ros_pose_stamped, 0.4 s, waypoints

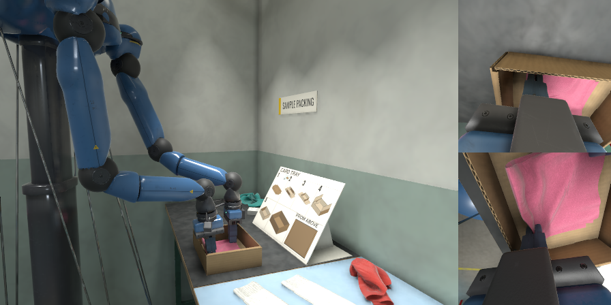R 405 -67 31, 11 3 -99, 98 18 11, 4. L 492 55 26, 0 -1 -100, 13 -99 1, 2. Base. Camera 368 -959 462, 11 99 -10, 99 -11 -1
right_pose: {position: {x: 0.4054, y: -0.0674, z: 0.0306}, orientation: {x: 0.640, y: 0.766, z: 0.044, w: 0.032}}
right_gripper: {position: 0.0038}
left_pose: {position: {x: 0.4920, y: 0.0549, z: 0.0261}, orientation: {x: 0.998, y: 0.067, z: -0.001, w: 0.004}}
left_gripper: {position: 0.0024}
base: {forward: 0.0000, left: 0.0000, turn_left: 0.000}

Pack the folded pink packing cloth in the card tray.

right_pose: {position: {x: 0.4093, y: -0.0677, z: 0.0312}, orientation: {x: 0.640, y: 0.767, z: 0.041, w: 0.030}}
right_gripper: {position: 0.0168}
left_pose: {position: {x: 0.4924, y: 0.0549, z: 0.0259}, orientation: {x: 0.998, y: 0.067, z: -0.001, w: 0.003}}
left_gripper: {position: 0.0154}
base: {forward: 0.0000, left: 0.0001, turn_left: 0.000}
